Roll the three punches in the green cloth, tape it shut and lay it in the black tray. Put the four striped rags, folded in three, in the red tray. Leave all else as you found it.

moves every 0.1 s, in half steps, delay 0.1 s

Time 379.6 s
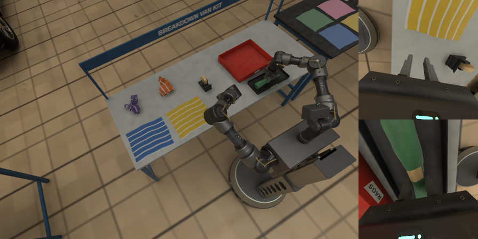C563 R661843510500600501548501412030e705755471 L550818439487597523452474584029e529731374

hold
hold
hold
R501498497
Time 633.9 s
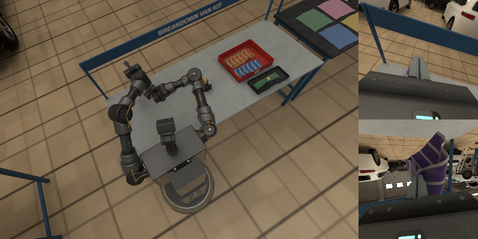C563 R401798478432531566435516426002e504755460 L390739480447537577582499557002e402710371

hold
R500500500500500500496
hold
hold
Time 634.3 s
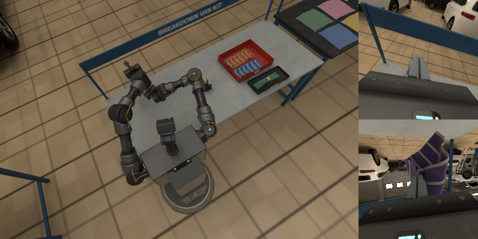C563 R401799478432531566435516426002e504755460 L390739480447537577582499557002e402710371

R502500499500500500508
hold
hold
hold
hold
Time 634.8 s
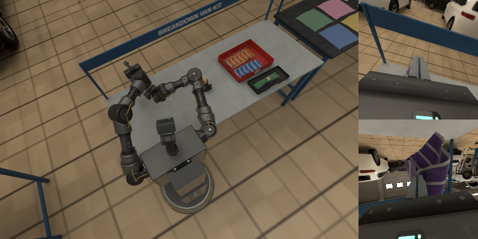C563 R401799478432531566435516426002e504755460 L390739480447537577582499557002e402710371

R500498500502500499500
R503496498502498496500 L498498494501498497500
R508494497503498493500 L494496487503496493500
R515488497505496490500 L491492479507492488500
R518484495509494487500 L490492473507490486500
